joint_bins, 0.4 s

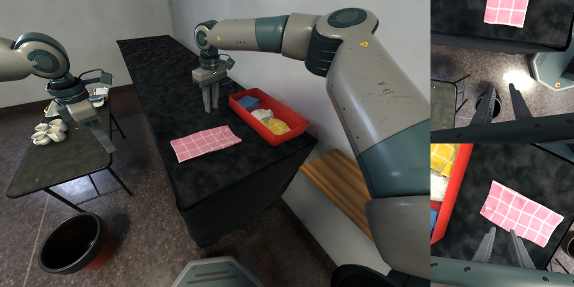R joints 108 12 -108 69 -70 84 16, 711 -48 151, 1 -2 -100, -61 79 -2, 33. L joints 123 55 -114 119 107 -84 7, 510 299 162, 0 0 -100, -79 -61 0, 33. Torso joints 546. Base. Head -6 46. Camera 136 -6 522, 69 -7 -72, -10 -100 0

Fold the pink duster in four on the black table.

128 112 128 143 126 119 171 65 128 128 128 128 128 128 128 66 128 128 128 128 128 128
